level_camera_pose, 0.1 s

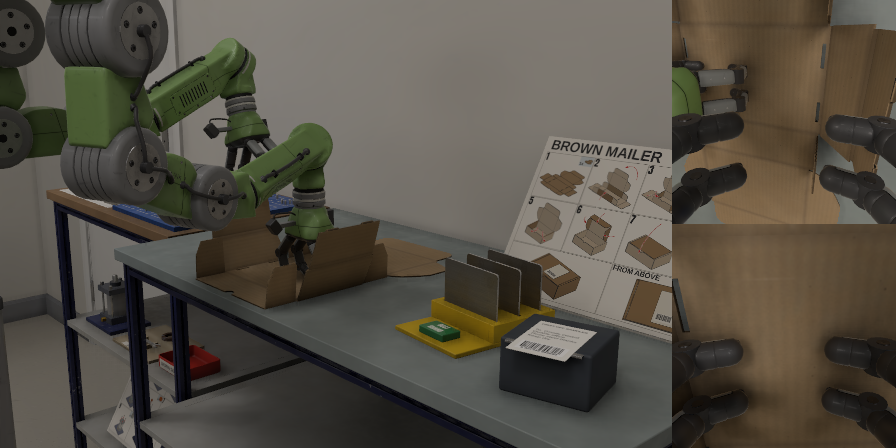R -50 461 1457, 0 100 1, -64 0 77, 46, tips 18 -31 131, 18 31 130, -18 32 131, -18 -31 130. L -154 305 1578, 20 95 -23, -61 31 73, 47, tips 18 31 131, 18 -31 131, -18 -32 131, -18 31 131. Base. Camera 462, 0 23 97, 100 1 0
R487615614500600501436500577046t500500500i500500500m500500500r500500500 L462576644520595477439531573047t500500500i500500500m500500500r500500500 B500500500

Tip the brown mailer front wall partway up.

R487618614500600500436500577052t500500501i500505503m500503502r500501501 L460577643520595477439530573046t500499500i500501500m500501500r500499500
